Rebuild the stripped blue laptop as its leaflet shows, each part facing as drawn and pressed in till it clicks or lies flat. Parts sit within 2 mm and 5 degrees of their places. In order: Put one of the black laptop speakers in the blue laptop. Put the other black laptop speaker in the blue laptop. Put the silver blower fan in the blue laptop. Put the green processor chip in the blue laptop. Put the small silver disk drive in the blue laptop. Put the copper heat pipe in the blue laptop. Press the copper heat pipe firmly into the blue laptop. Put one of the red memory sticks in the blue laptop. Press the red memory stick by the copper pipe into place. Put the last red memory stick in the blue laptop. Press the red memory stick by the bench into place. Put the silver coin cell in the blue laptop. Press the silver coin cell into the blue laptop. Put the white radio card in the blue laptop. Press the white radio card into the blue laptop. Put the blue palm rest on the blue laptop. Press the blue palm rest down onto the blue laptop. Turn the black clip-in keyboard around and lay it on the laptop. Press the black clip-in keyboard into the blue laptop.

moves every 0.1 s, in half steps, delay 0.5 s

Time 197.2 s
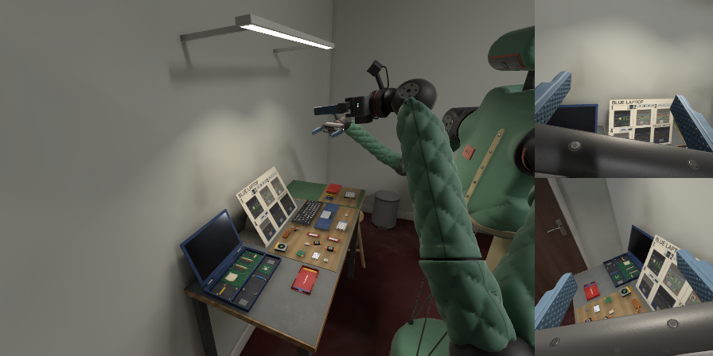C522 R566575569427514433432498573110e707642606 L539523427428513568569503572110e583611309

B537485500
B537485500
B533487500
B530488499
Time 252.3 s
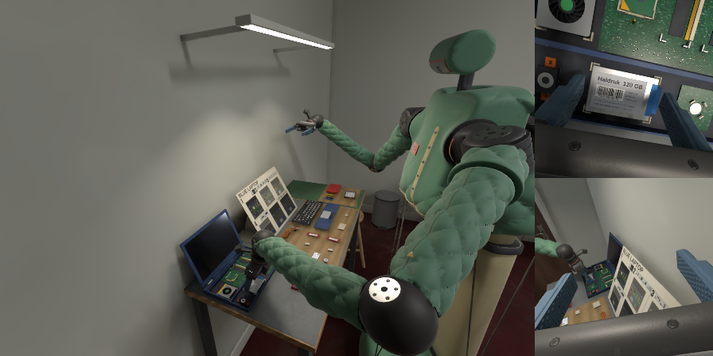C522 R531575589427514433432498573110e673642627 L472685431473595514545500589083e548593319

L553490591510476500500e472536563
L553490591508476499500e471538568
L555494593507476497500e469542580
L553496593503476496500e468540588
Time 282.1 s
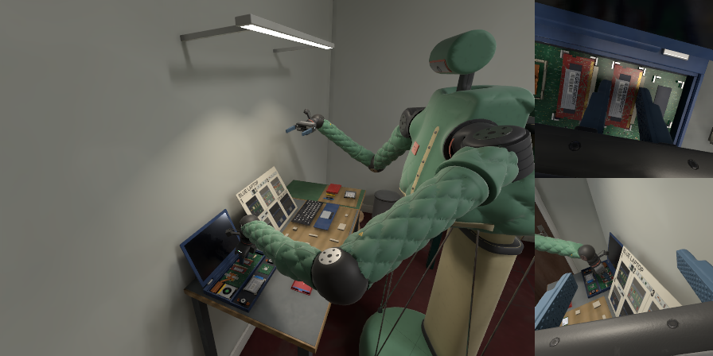C522 R531575589427514433432498573110e673642627 L459689465477596518545494589029e532601349

hold
hold
hold
hold
L501488496
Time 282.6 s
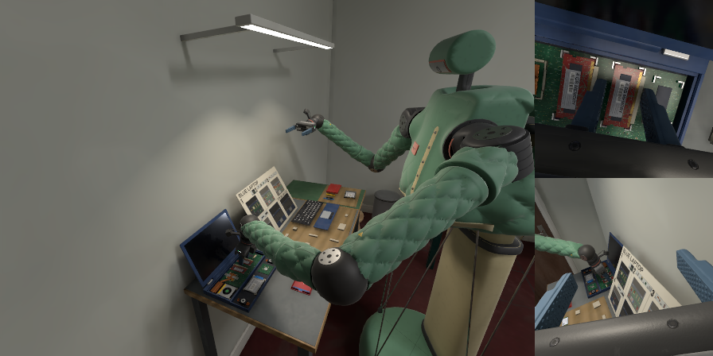C522 R531575589427514433432498573110e673642627 L459689465477596518545494589039e532601349

L501482496498500500465
L500484498496500501500
L498492500495498503500
L498500498493498503500
L498504498493500503500
L500504498
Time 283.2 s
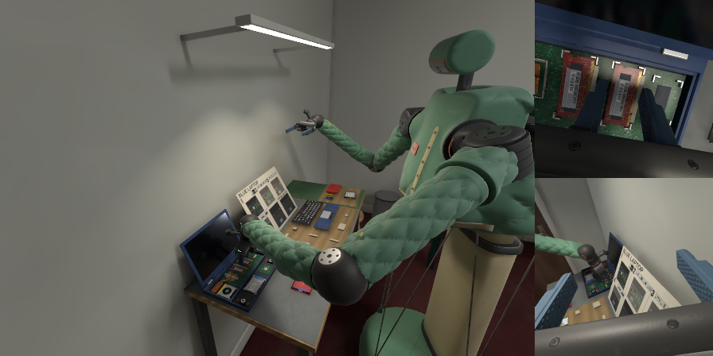C522 R531575589427514433432498573110e673642627 L459688465477596518545494589035e532601348

L501506496
L503510496
L502512498
L502518498
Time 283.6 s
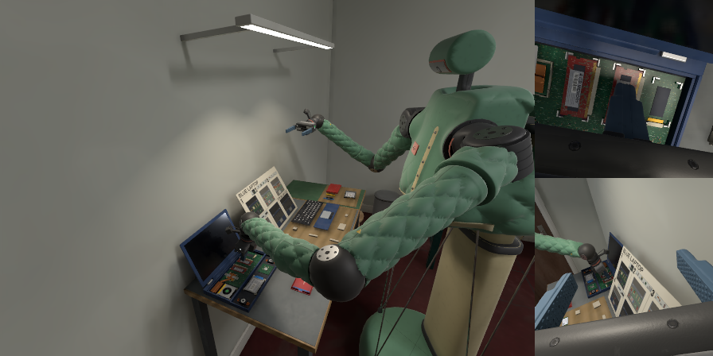C522 R531575589427514433432498573110e673642627 L459687465475596514545499589000e531600350

L502522498
hold
hold
L502498498
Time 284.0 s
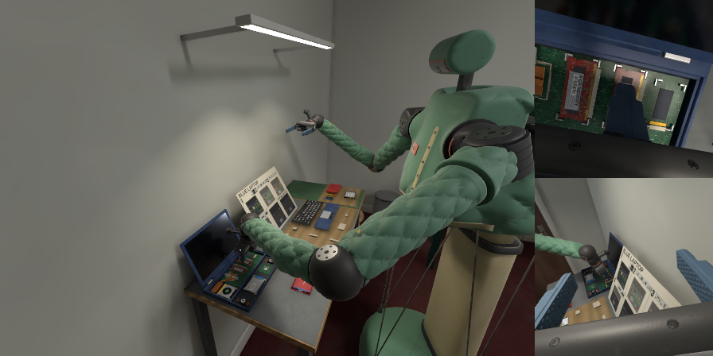C522 R531575589427514433432498573110e673642627 L458689465474596513545500589000e531600350

L504472499e493484503
L512434498500498500500
L527410496500498502532
L559434495502498502500
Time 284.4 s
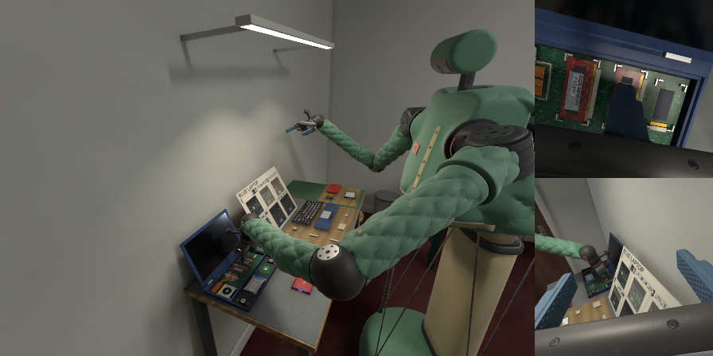C522 R532575589427514433432498573110e673642627 L458689465474596513545500589000e531601351

L590464494502496502500
L602486491502496502500e517506470
L604490492501496504500e517504470
L600492493502494502500e516508474
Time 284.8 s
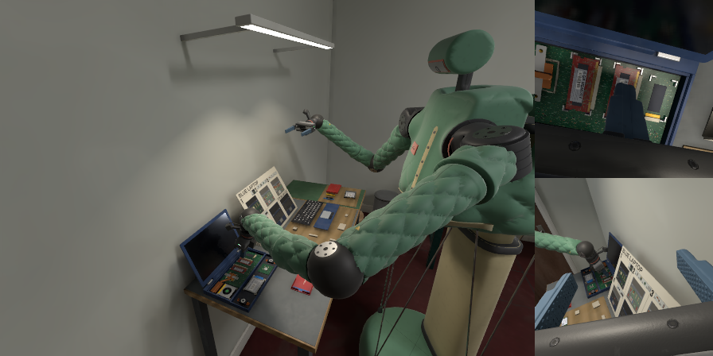C522 R530575589427514433432498573110e673642627 L460681465474596512544500590000e531597349

L604492492502494502500e518512476
L602494491502496502500e517514480
L604496492500496500500e515516484
L608500492500496498500e514520490
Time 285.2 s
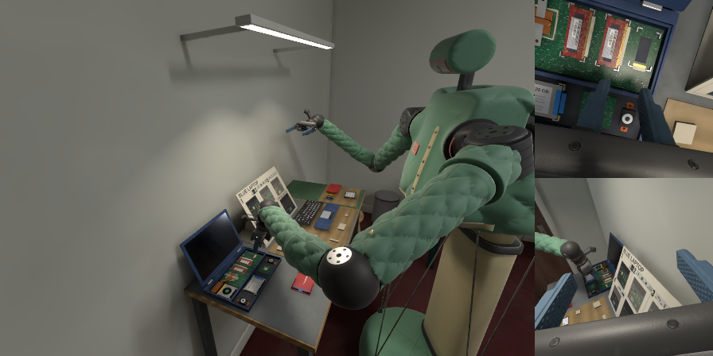C522 R532575589427514433432498573110e673642627 L478673464471595513542500591032e534594340

L606502492500496498500e513522492
L602504491498494498500e511522496
L602506491499494496500e510524502
L606506492499496496500e510528503
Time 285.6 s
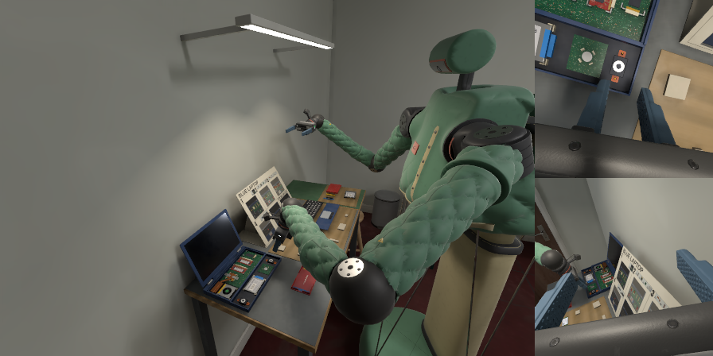C522 R531575589427514433432498573110e673642627 L500672462469594513539500592032e538596334

L604510492499496496500e509530505
L598514493499496496500e509532509
L586518493498496498500e510534512
L555530494e509530509
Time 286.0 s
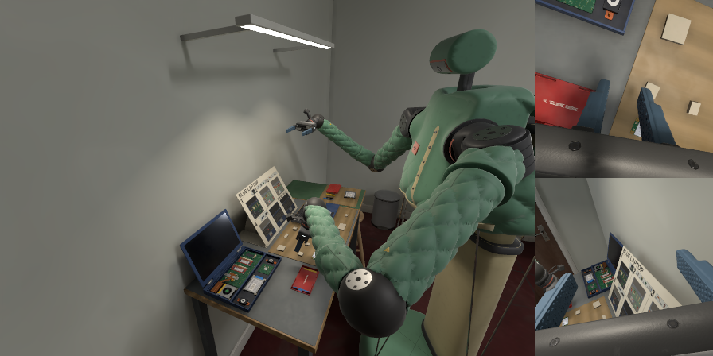C522 R531575589427514433432498573110e673642627 L523673461469595511535500594032e542600331

L527536496500498498500
L507522497
L502508498
hold
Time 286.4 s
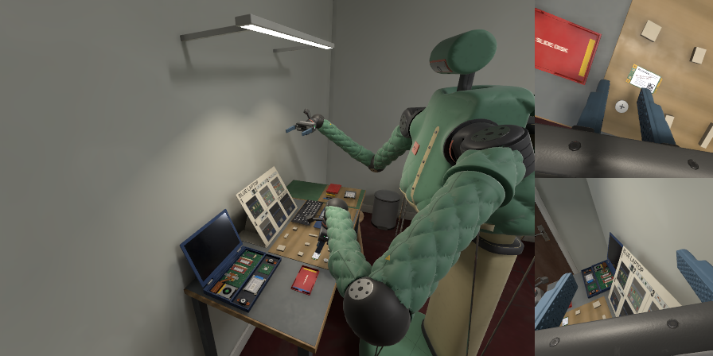C522 R531575589427514433432498573110e673642627 L544676460472595510532500595032e545606331

hold
L502502498500510500500
L502506498500518500500
L502508498500522500500
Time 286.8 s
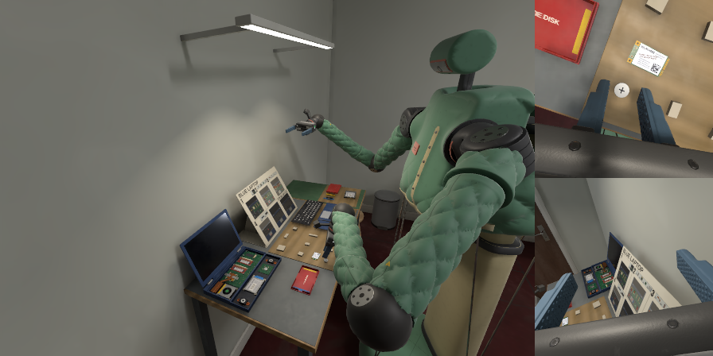C522 R531575589427514433432498573110e673642627 L549681460472596509531500595032e547611331

L502508498500520500500
L500514498500514500500
L500522498
L502522498
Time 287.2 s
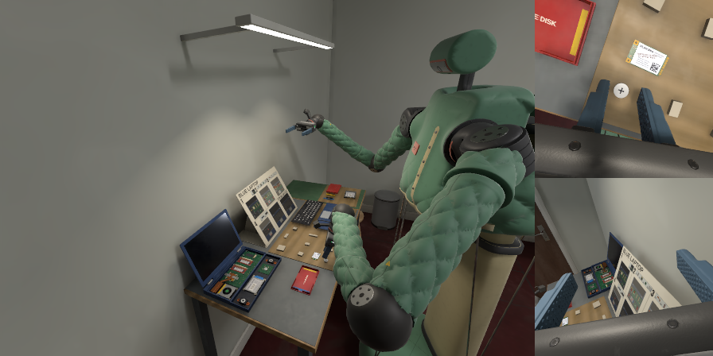C522 R531575589427514433432498573110e673642627 L550682460473596510535500594032e547611331

L502514500e497504506
L502508498e495500505
L502506498
hold
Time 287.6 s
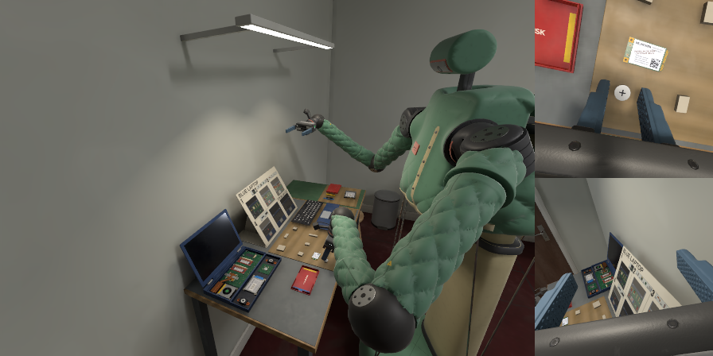C522 R531575589427514433432498573110e673642627 L549685460474596513546500589032e547610330

hold
L500498498500500500482
hold
hold
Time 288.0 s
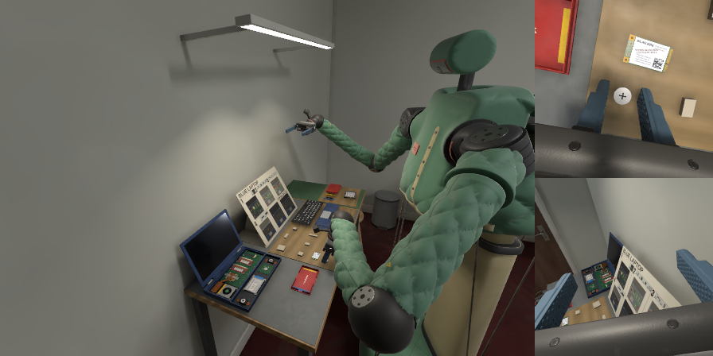C522 R531575589427514433432498573110e673642627 L550689460474596513546500589032e547611330

L502496498502500502492
hold
L503498496500500500500
hold
hold
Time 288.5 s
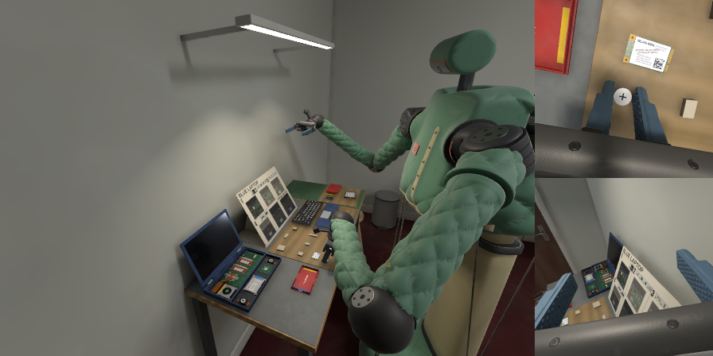C522 R531575589427514433432498573110e673642627 L549689460475596513546500589019e547611330

hold
L500474498
L498450498
L482434497e484462498
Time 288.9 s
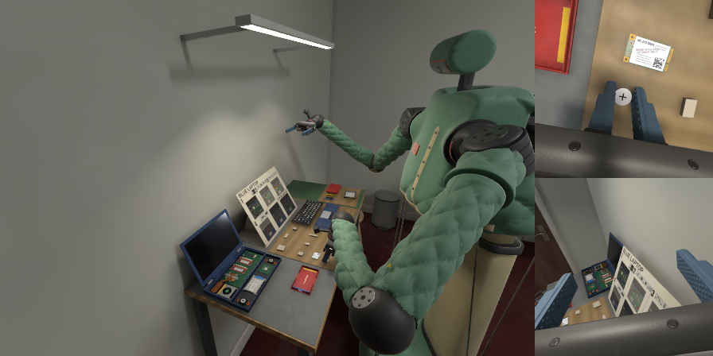C522 R531575589427514433432498573110e673642627 L550689460474596513546500589018e548611330

L460432496500500502500e480452497
L431452491e485456494
L409476488499500504500e489462492
L399488487499498504500
L395490486499498504500
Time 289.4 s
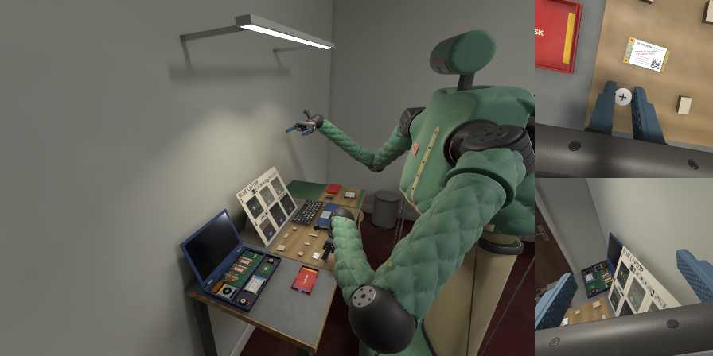C522 R531575589427514433432498573110e673642627 L549684460474596513546500589018e547609330

L399494489499500504500e490478502
L397496488e487476506
L399498489500500500500e487482508
L399502487500500498500e489488508
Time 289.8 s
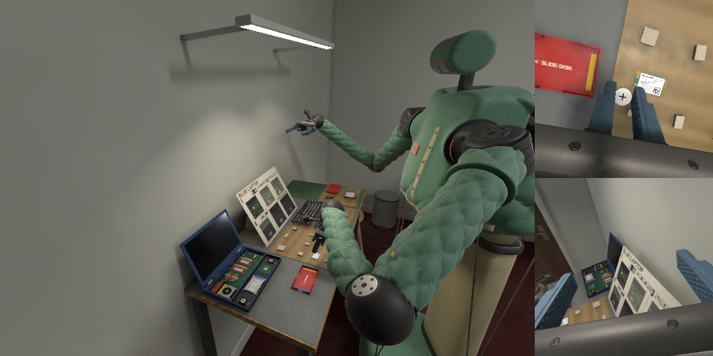C522 R531575589427514433432498573110e673642627 L536674459473595513546501589018e544600327

L399506487503500496500e485488516
L403510487503500496500
L421526490
L445544492
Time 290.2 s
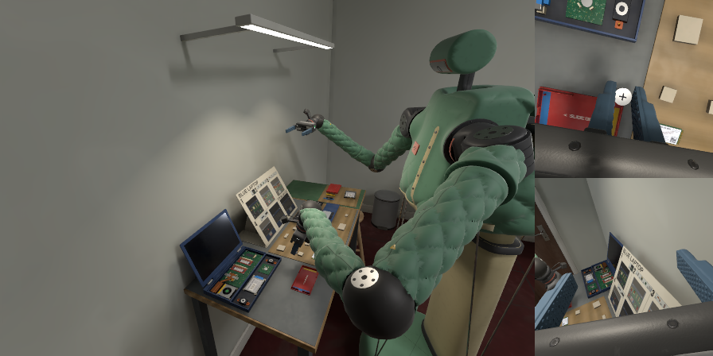C522 R531575589427514433432498573110e673642627 L513673456471595512546503589018e543595327

L473548494500500500500
L494542497
L502524498
hold
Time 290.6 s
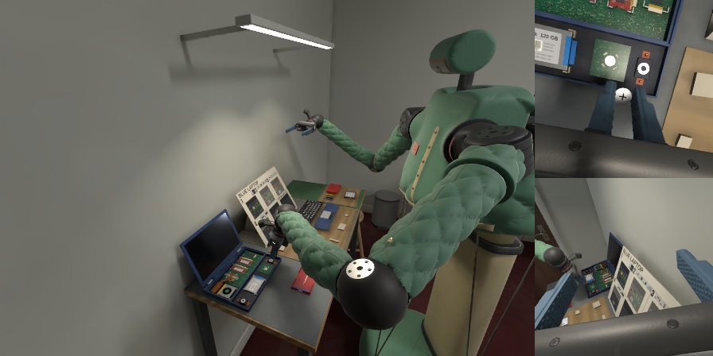C522 R531575589427514433432498573110e673642627 L491675454474596513546501589018e540592329

L502498498
hold
hold
hold
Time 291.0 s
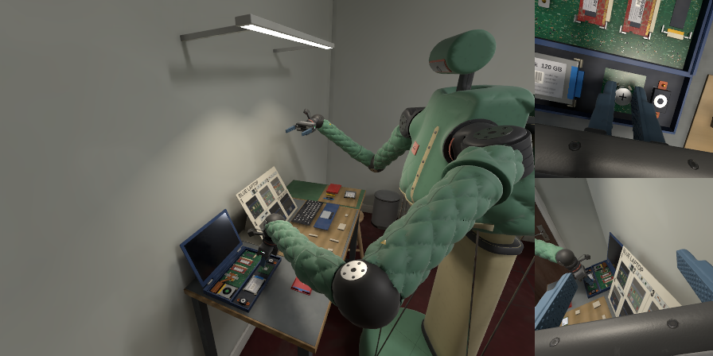C522 R531575589427514433432498573110e673642627 L483685453474596513546500589018e540596332

L503502496
L503508496502500500500
L501508496
L500506498
L502508498
L502508498
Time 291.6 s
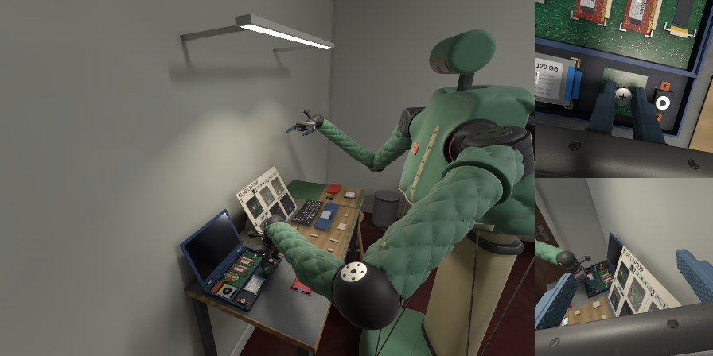C522 R531575589427514433432498573110e673642627 L483686453474596513546501589018e540597332

L502504498
hold
hold
hold
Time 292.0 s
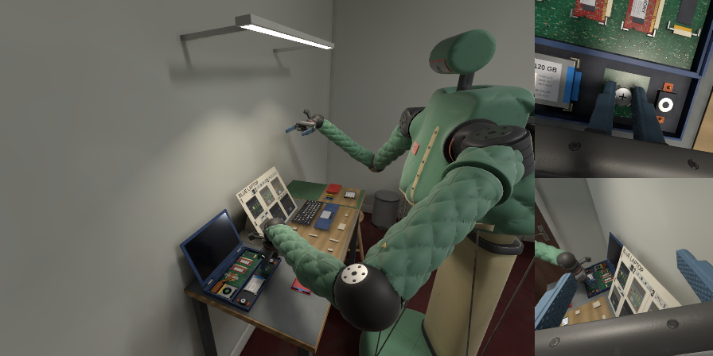C522 R531575589427514433432498573110e673642627 L483688453474596514546500589018e540598332

L501498496500500500510
L501498496500500500506
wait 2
L502496498
hold
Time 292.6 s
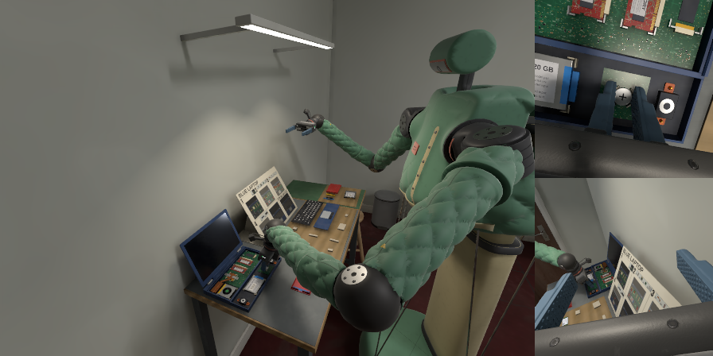C522 R531575589427514433432498573110e673642627 L483690453474596514546500589018e540599332

hold
hold
hold
hold
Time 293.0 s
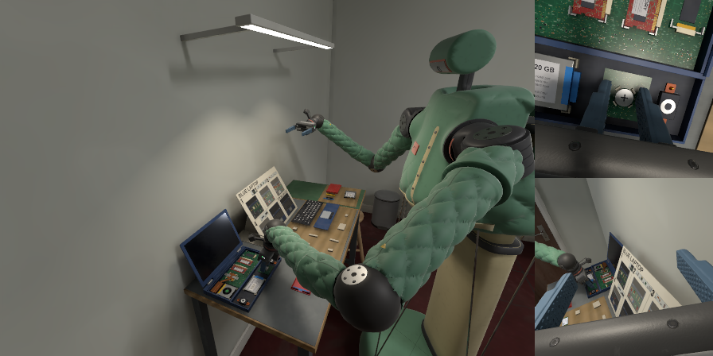C522 R531575589427514433432498573110e673642627 L483690452474596513546500589027e540599332

L500488498
L500482498500500500476e491488507
L500484500e491490509
L500492502
L498496502
L498500500
L500504500
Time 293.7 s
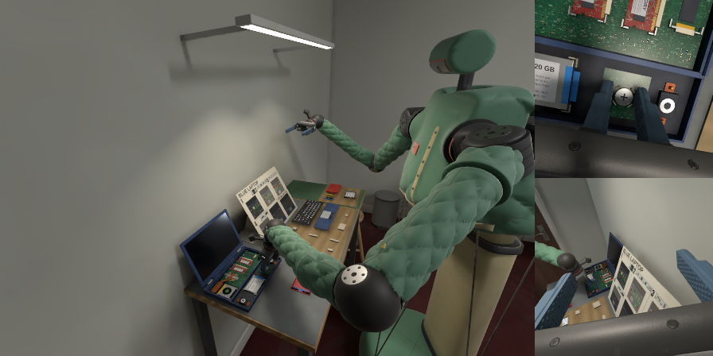C522 R531575589427514433432498573110e673642627 L483689452474596513546500589024e540598332

L500508498
L500510498
L502512498
L502516498
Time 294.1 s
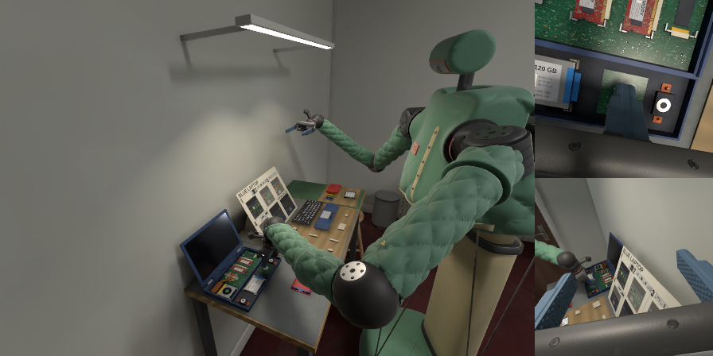C522 R531575589427514433432498573110e673642627 L483687453474596513546500589000e540597332

L502520498
L502520498
hold
hold
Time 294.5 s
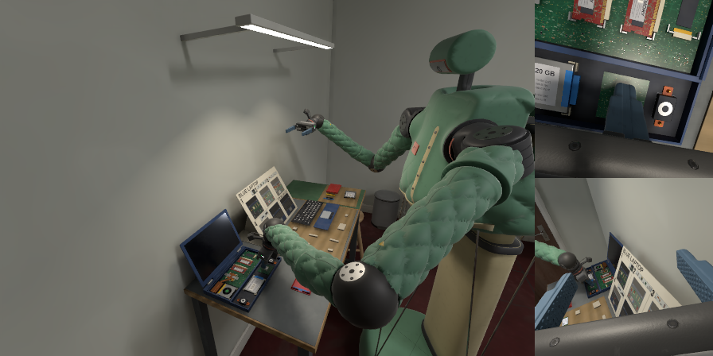C522 R531575589427514433432498573110e673642627 L482689453474596513546500589000e540597333

L502492498
L504464499500500500540
L510430502498506500540e491466495
L522416501496514501540e488456496
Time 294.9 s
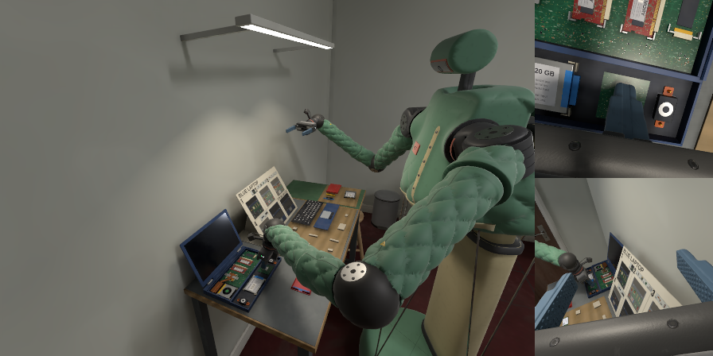C522 R532575589427514433432498573110e673642627 L482689453474596513546500589000e540598333

L536438505490524500521
L547474509486532500500
L549490512486536500500
L547494511486536498500
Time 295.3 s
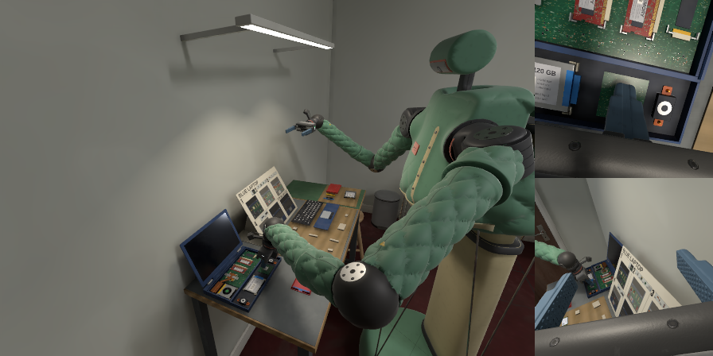C522 R531575589427514433432498573110e672642627 L482687453474596513546500589000e540597332

L547496511486536498500
L549494512486536498500
L551492510486536498500e480480525
L551492510486536498500
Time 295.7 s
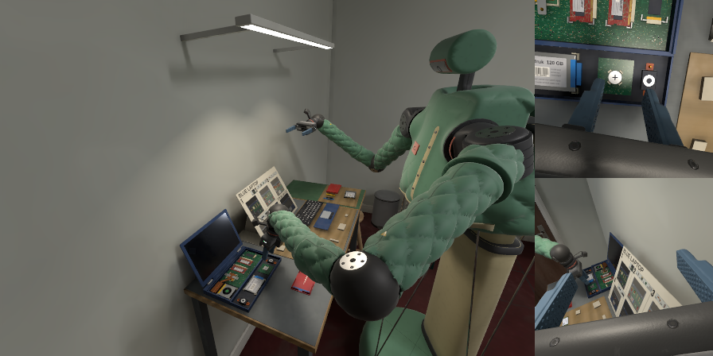C522 R532575589427514433432498573110e673642627 L489675455476596511560506580042e538589331

L551494510486538496500
L549498510486538496500
L549498510488536496500
L549498512488536496500
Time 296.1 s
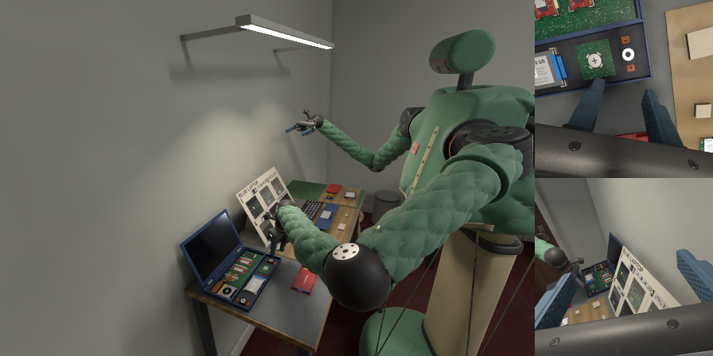C522 R531575589427514433432498573110e673642627 L499674457479598507579513560042e535587334

L549498510489536494500
L549498510489536494500
L551500510489538494500e480486537
L551502512489538494500e480488539
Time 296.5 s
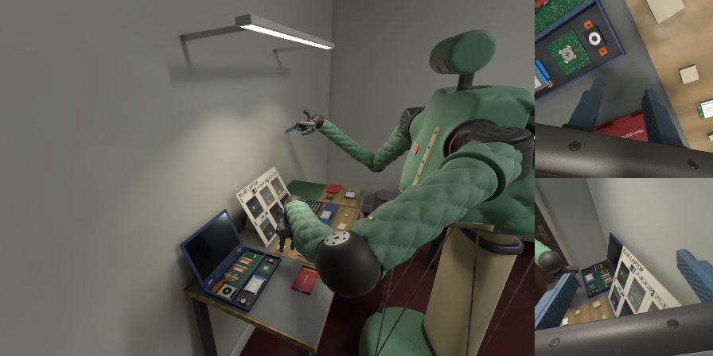C522 R531575589427514433432498573110e673642627 L509673460482598502593516534042e532583338

L547502511489536494500
L549502510489536492500
L549502510491538493500
L551504510491538493500
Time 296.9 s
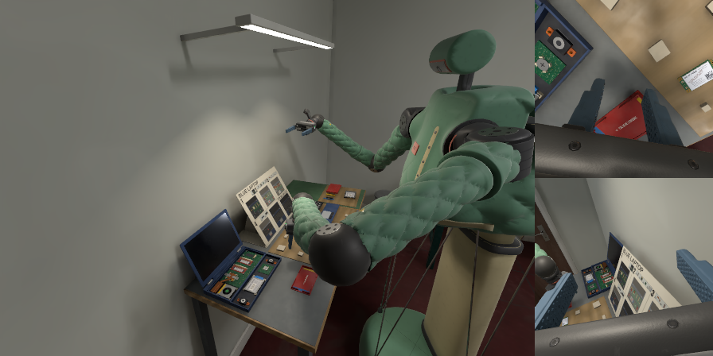C522 R531575589427514433432498573110e673642627 L519673463486599498599514506042e529581343

L547504509491534493500
L541508508491530493500
L530524505495522493500
L518536503499512496500
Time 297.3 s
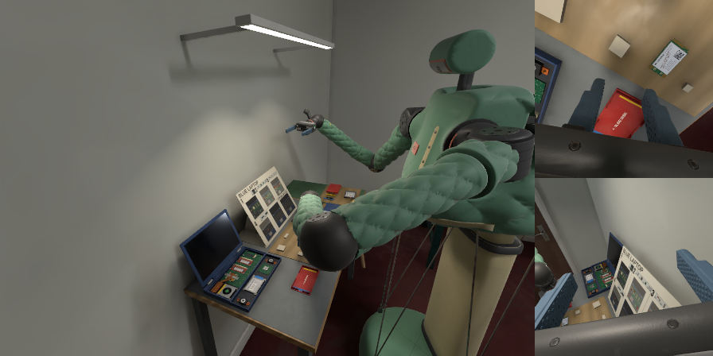C522 R531575589427514433432498573110e673642627 L530674466489599493597509478042e525579350

L506526499
L503508496
hold
L502498498
